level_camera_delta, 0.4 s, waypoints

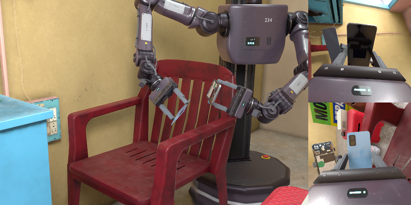R 93 362 1355, 59 60 -55, -60 78 20, 74. L 229 290 1330, -93 -37 5, 37 -93 4, 75. Camera 1056, 0 24 97, 100 0 0

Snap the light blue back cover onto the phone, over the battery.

R578420481482478468492 L500500500500500500490
